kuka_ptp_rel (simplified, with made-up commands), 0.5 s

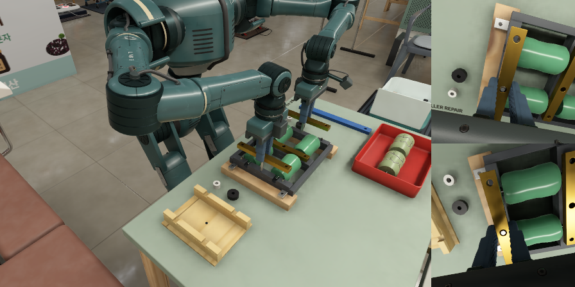R joints 91 39 -98 117 -93 83 -102, 384 -121 106, 0 0 -100, -1 100 0, 18. L joints 89 36 -96 115 -94 84 81, 384 102 107, 0 0 -100, 1 -100 0, 18. Torso joints 399. Base. Camera 672 -632 600, -52 59 -62, 75 66 -1

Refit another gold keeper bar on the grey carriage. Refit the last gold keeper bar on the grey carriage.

R: PTP_REL {A1 -0.88, A2 -0.15, A3 -0.53, A4 -0.43, A5 -1.01, A6 -0.68, A7 -0.14}
R: GRIP(13.0)
L: PTP_REL {A1 -0.91, A2 -0.13, A3 -0.57, A4 -0.34, A5 -1.09, A6 -0.69, A7 -0.09}
L: GRIP(12.5)
